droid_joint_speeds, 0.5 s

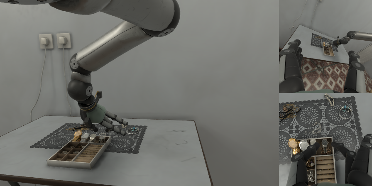R joints 89 66 -113 100 -58 -40 -106, 568 -508 68, 40 -43 -81, -70 -71 2, 31, tips 0 -25 145, 23 101 131, 0 23 147, -23 101 131. L joints 110 57 -131 138 14 -17 -163, 487 0 326, 49 -84 -23, -74 -54 40, 126, tips 0 76 145, 23 -74 147, 0 -74 147, -23 -74 147. Torso joints 702. Camera -135 -221 359, 81 -55 -19, -57 -82 -3

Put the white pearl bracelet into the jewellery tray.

[0.17, 0.07, 0.12, 0.12, -0.32, 0.07, 0.08, 0.76, 0.000, 0.000, 0.000, 0.000, 0.000, 0.000, 0.000, 0.000, 0.000, 0.000, 0.000, 0.000, 0.00, 0.00, 0.00, 0.00, 0.00, 0.00, 0.00, 0.00, 0.000, 0.000, 0.000, 0.000, 0.000, 0.000, 0.000, 0.000, 0.000, 0.000, 0.000, 0.000, 0.000]
